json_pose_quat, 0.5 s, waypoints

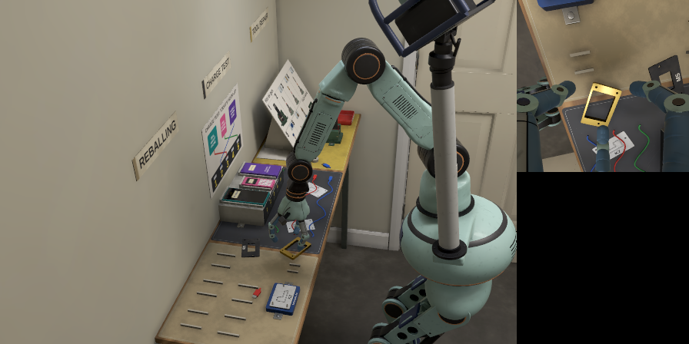R 357 225 855, 9 13 -99, 87 -49 2, 77, tips 0 -47 147, 40 23 146, -40 24 146. Base. Camera -209 1445 1958, 40 -74 -54, -90 -44 -6
{"arm": {"position": [0.357, 0.225, 0.855], "rotation": [0.032, -0.862, -0.501, -0.070], "gripper": 0.077, "thumb": [0.000, -0.047, 0.147], "index": [0.040, 0.023, 0.146], "middle": [-0.040, 0.024, 0.146]}, "base": [0.000, 0.000, 0.000]}

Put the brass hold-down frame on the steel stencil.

{"arm": {"position": [0.370, 0.182, 0.830], "rotation": [-0.003, -0.813, -0.583, 0.000], "gripper": 0.078, "index": [0.040, 0.023, 0.147], "middle": [-0.041, 0.024, 0.146]}}
